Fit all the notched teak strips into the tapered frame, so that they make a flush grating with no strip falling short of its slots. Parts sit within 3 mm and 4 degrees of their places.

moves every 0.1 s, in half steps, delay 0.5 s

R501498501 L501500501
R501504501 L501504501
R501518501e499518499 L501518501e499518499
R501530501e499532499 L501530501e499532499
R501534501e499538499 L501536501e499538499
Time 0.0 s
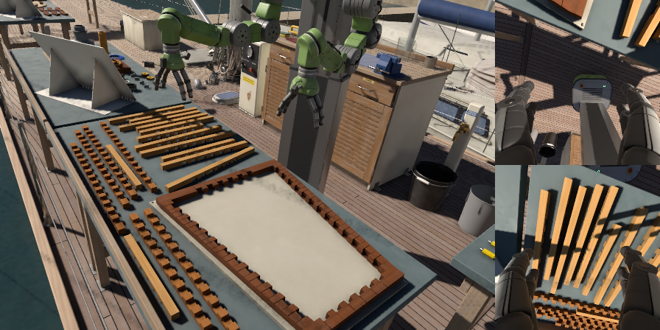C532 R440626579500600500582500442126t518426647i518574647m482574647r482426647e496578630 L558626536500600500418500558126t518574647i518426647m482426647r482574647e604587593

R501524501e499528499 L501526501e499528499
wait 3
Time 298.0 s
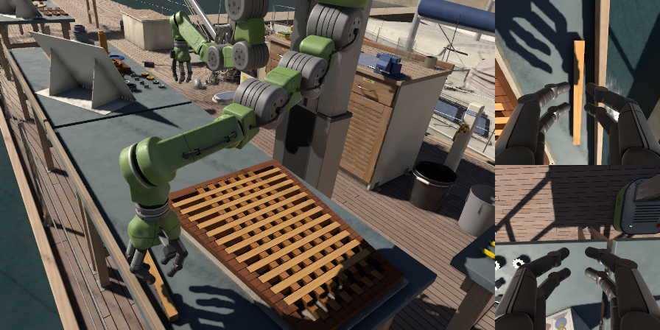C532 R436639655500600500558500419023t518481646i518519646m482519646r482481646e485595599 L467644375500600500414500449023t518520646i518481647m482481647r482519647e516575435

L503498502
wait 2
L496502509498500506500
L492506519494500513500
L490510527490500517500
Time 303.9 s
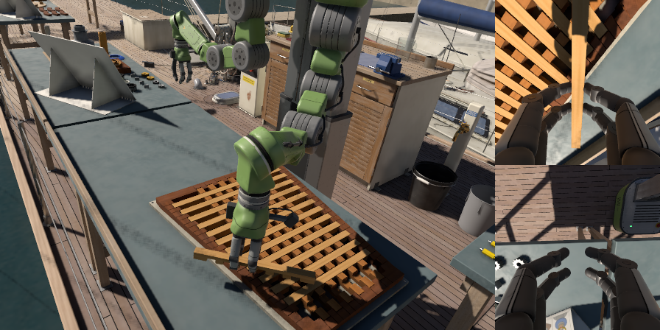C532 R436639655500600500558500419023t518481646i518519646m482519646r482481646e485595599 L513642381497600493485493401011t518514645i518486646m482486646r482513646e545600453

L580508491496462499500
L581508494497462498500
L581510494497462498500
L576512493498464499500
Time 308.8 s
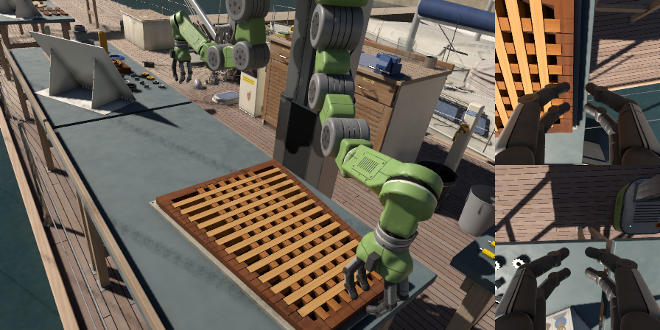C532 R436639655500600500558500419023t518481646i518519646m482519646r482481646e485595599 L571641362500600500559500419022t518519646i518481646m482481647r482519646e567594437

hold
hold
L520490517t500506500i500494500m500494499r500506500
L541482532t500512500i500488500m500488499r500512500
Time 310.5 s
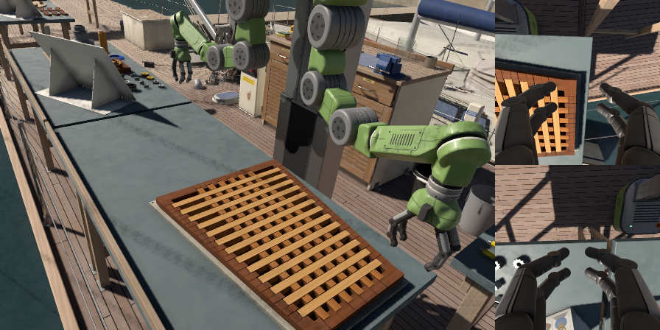C532 R436639655500600500558500419023t518481646i518519646m482519646r482481646e485595599 L605633388500600499559499419065t518541646i518459646m482459646r482540646e578595457

L574472565
L559468555
L543476540
L522486521
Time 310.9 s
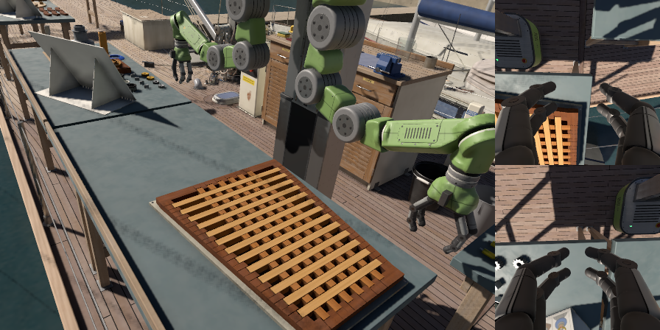C532 R436639655500600500558500419023t518481646i518519646m482519646r482481646e485595599 L620635402499600499559500419065t518541646i518459646m482459646r482540646e583596465

L508494506
hold
hold
hold
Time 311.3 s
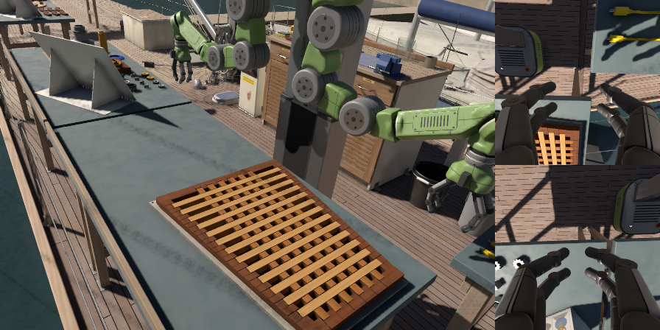C532 R436639655500600500558500419023t518481646i518519646m482519646r482481646e485595599 L637631416499600499559500419065t518541646i518459646m482459646r482540646e587592470

hold
hold
L500500497
hold
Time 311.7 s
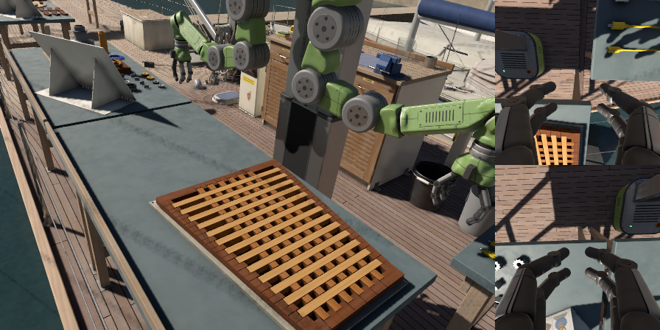C532 R436639655500600500558500419023t518481646i518519646m482519646r482481646e485595599 L641629420500600500559500419065t518541646i518459646m482459646r482540646e588590470

hold
hold
hold
hold
hold
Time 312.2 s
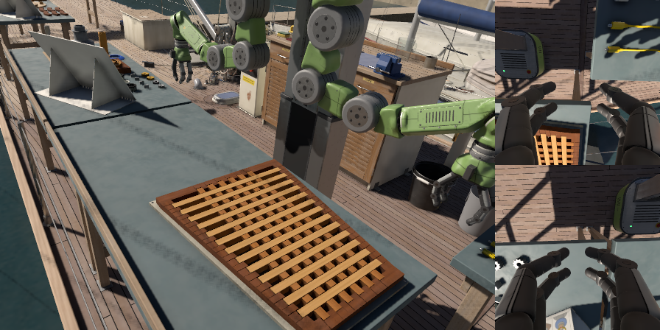C532 R436639655500600500558500419023t518481646i518519646m482519646r482481646e485595599 L641629419500600500559500419065t518541646i518459646m482459646r482540646e588590470

hold
hold
hold
hold
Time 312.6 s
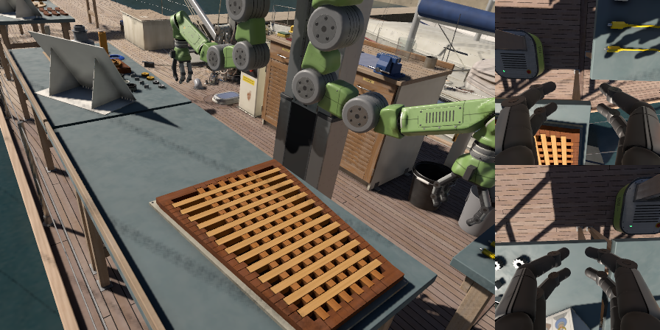C532 R436639655500600500558500419023t518481646i518519646m482519646r482481646e485595599 L641629419500600500559500419065t518541646i518459646m482459646r482540646e588590470

hold
hold
hold
hold
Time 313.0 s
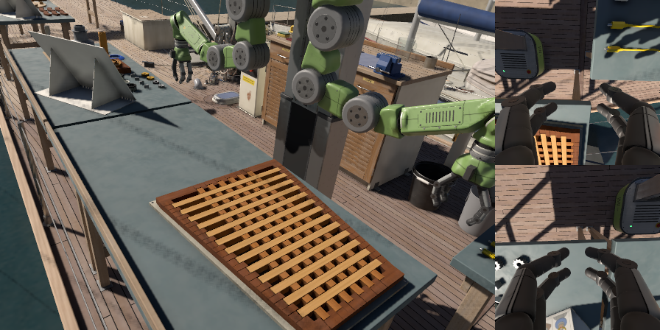C532 R436639655500600500558500419023t518481646i518519646m482519646r482481646e485595599 L641629419500600500559500419065t518541646i518459646m482459646r482540646e588590470

done
